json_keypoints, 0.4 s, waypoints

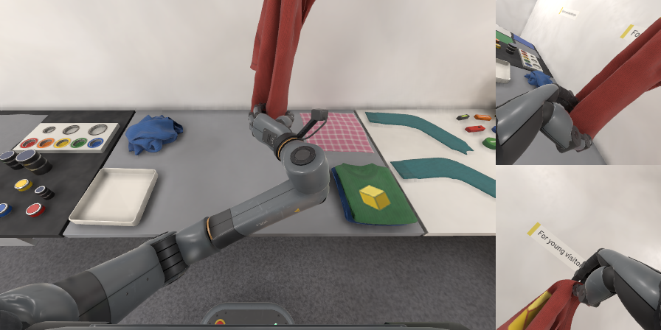R 611 -94 1364, 71 5 -70, 70 7 71, 0, tips 16 43 121, 25 59 126, 6 59 126, -13 52 122. L 573 -73 1017, 91 -32 -25, -34 -94 0, 51, tips 17 -14 124, 27 -81 125, 6 -82 125, -16 -80 121. Base. Head 0 50. Camera 127 0 1333, 64 0 -77, 0 -100 0
{"right": {"points": [525.5, -100.1, 1448.3, 603.9, -94.7, 1357.1, 617.9, -93.3, 1371.4], "thumb": [16.1, 42.5, 121.2], "index": [24.5, 59.0, 125.8], "middle": [5.6, 58.6, 125.8], "ring": [-13.0, 52.0, 121.6]}, "left": {"points": [463.7, -34.4, 1048.0, 561.2, -106.5, 1017.2, 584.8, -40.0, 1017.5], "thumb": [17.1, -14.2, 123.9], "index": [26.6, -80.8, 124.7], "middle": [5.6, -81.8, 124.6], "ring": [-15.5, -79.5, 121.0]}, "base": [0.0, 0.0, 0.000], "head": [0.001, 0.872]}

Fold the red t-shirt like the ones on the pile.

{"right": {"points": [525.2, -100.0, 1448.5, 603.7, -94.6, 1357.4, 617.7, -93.2, 1371.7], "thumb": [21.2, 69.6, 106.7], "index": [22.5, 34.9, 114.7], "middle": [5.6, 46.1, 119.5], "ring": [-13.1, 50.3, 120.7]}, "left": {"points": [463.6, -34.5, 1048.1, 563.6, -99.6, 1017.4, 582.3, -46.9, 1017.6], "thumb": [18.0, -28.3, 121.7], "index": [25.4, -70.9, 123.6], "middle": [5.6, -74.8, 123.4], "ring": [-15.4, -73.0, 121.0]}}
